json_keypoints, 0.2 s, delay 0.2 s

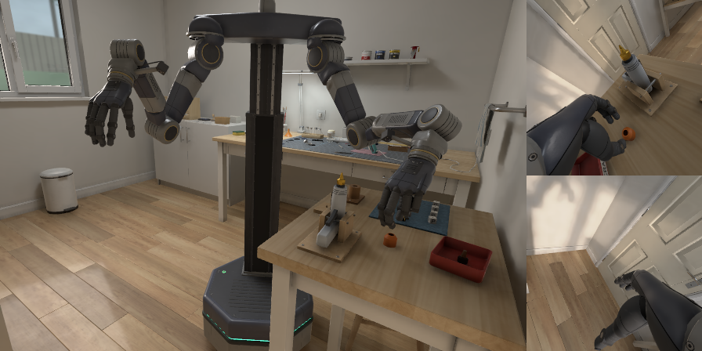R 473 -338 212, 0 0 -100, 100 0 0, 96, tips 15 -12 123, 21 106 124, 4 106 125, -13 107 122, -28 104 102. L 567 321 67, 0 0 -100, -68 73 0, 38, tips 15 -21 124, 24 -73 125, 6 -73 125, -10 -40 66, -22 -39 60. Base. Camera 1178 45 335, -96 -3 -28, -4 100 3
{"right": {"points": [472.9, -338.5, 332.3, 414.7, -338.3, 212.4, 530.7, -338.3, 212.2], "thumb": [14.9, -12.0, 123.1], "index": [21.1, 105.6, 124.2], "middle": [3.9, 106.3, 125.3], "ring": [-12.5, 106.7, 121.6], "little": [-28.1, 104.4, 102.2]}, "left": {"points": [566.8, 320.9, 186.5, 547.2, 342.0, 66.5, 586.5, 299.9, 66.5], "thumb": [15.2, -20.6, 124.3], "index": [24.1, -73.1, 125.4], "middle": [6.1, -73.2, 125.1], "ring": [-9.5, -40.2, 65.7], "little": [-21.7, -39.1, 59.7]}, "base": [0.0, 0.0, 0.000]}

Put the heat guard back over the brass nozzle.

{"right": {"points": [473.2, -338.6, 332.2, 414.9, -338.2, 212.3, 530.9, -338.2, 212.0]}, "left": {"points": [565.5, 321.6, 177.5, 545.7, 342.9, 57.6, 585.1, 300.6, 57.5], "thumb": [15.5, -19.9, 124.5], "middle": [6.1, -73.8, 125.6], "ring": [-9.5, -40.2, 65.5], "little": [-21.6, -39.1, 59.8]}, "base": [0.1, -0.1, 0.000]}
